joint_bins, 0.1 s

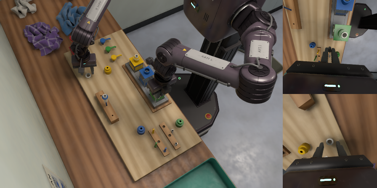R joints 89 15 -124 52 -61 19 65, 614 -181 69, 0 0 -100, 93 -38 0, 42. L joints 112 42 -116 119 -72 8 75, 413 162 205, 1 0 -100, -100 0 -1, 10. Torso joints 794. Base. Camera 770 558 1168, -26 -40 -88, -86 50 3

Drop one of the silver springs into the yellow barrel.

128 128 128 128 128 128 128 97 134 116 129 128 131 136 140 18 128 128 128 128
